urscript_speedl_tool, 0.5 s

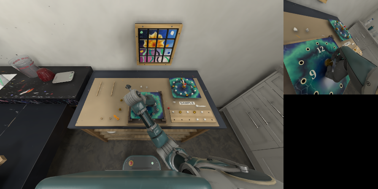R 37 597 343, 1 100 1, 85 -1 52, 11, tips 18 29 106, 18 65 108, 6 45 62, -10 43 56, -22 42 51. Base. Head 0 54. Camera 1455, 0 81 59, 100 0 0

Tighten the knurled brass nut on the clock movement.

speedl(in_tool([0.003, 0.005, -0.001, 0.01, 0.00, -1.64]), a=5)
rq_move(207)
set_thumb([-0.001, -0.010, 0.001])
set_index([-0.001, 0.010, 0.001])
set_middle([0.000, 0.000, 0.000])
set_ring([0.000, 0.000, 0.000])
set_little([0.000, 0.000, 0.000])
set_base([0.000, 0.000, 0.000])
set_head([0.00, 0.00])
